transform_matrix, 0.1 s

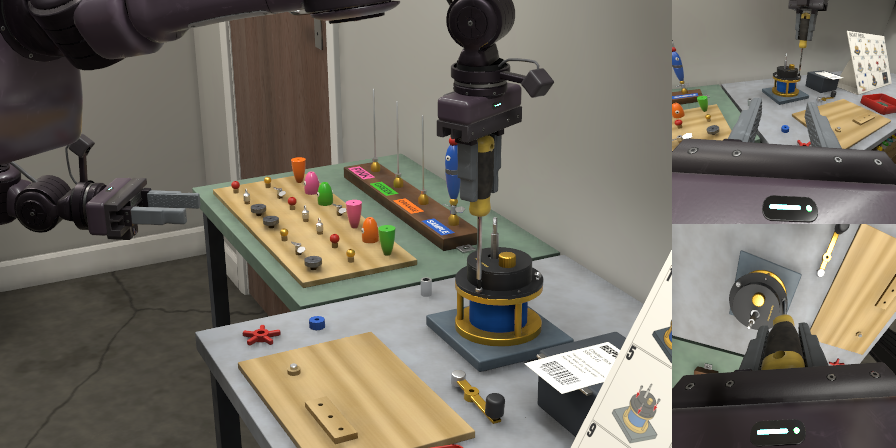R 447 -461 230, -1 -1 -100, -100 2 1, 33. L 296 -76 162, 50 -87 1, -87 -50 0, 49. Base. Camera -629 -1207 693, 69 63 -36, 67 -75 -4
right matrix: -0.020 -1.000 -0.009 0.447 -1.000 0.021 -0.006 -0.461 0.007 0.009 -1.000 0.230; gripper: 0.033
left matrix: -0.007 -0.866 0.500 0.296 0.003 -0.500 -0.866 -0.076 1.000 -0.005 0.006 0.162; gripper: 0.049
base: 0.000 0.000 0.000

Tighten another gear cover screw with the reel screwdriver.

right matrix: -0.510 -0.860 -0.002 0.447 -0.860 0.510 0.002 -0.461 -0.001 0.002 -1.000 0.225; gripper: 0.000
left matrix: -0.006 -0.866 0.500 0.296 0.002 -0.500 -0.866 -0.077 1.000 -0.004 0.005 0.162
